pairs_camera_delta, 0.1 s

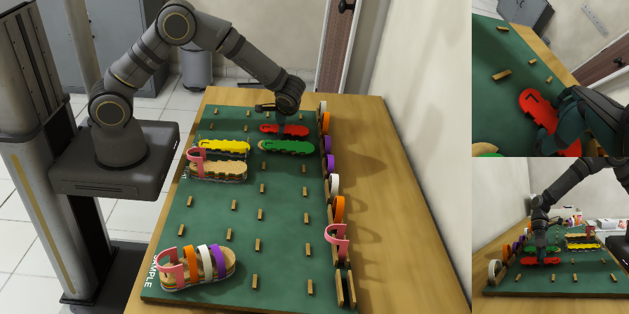R 132 -82 1138, -1 79 61, 11 -60 79, 31, tips 13 9 91, 13 70 92, 5 37 62. Base. Camera 650, 1 -79 -61

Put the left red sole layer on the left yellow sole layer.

position x=+0 y=+0 z=+0 grip=-4 thumb thumb_x=+1 thumb_y=+5 thumb_z=-1 index index_x=+1 index_y=-5 index_z=-1 middle middle_x=+0 middle_y=+0 middle_z=+0 | base forward=+0 left=+0 turn_left=+0.0
